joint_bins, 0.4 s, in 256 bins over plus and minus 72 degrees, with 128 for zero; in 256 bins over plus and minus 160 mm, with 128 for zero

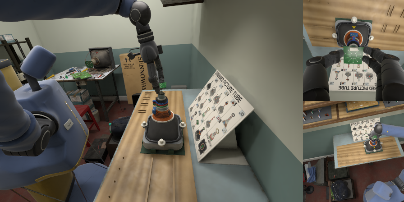R joints 160 32 -128 105 -81 46 76, 655 -232 293, 17 -3 -99, 30 95 2, 53, tips 0 -38 176, 15 37 178, -15 37 178. Torso joints 329. Base. Camera 546 -787 522, 12 87 -48, 98 -18 -8

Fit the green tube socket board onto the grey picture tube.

128 124 120 122 130 139 122 63 128 128 128 128 128 128 128 128 128 128 128 128 128
